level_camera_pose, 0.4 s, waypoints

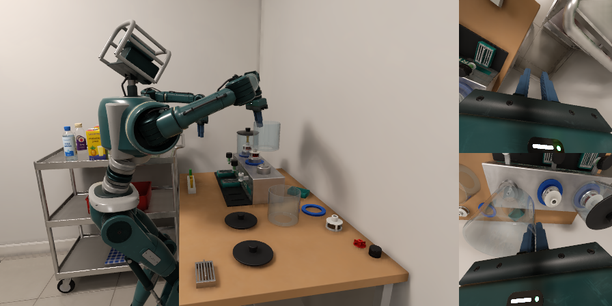R 140 178 1217, 21 97 11, -48 0 88, 5. L -171 291 1551, 0 100 -1, -50 0 87, 22. Base. Camera 504, 0 25 97, 100 0 0
R535544554521597511452500588005 L457573638500600499450500587022 B500500500

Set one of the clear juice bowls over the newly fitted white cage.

R523546581520597514442500582000
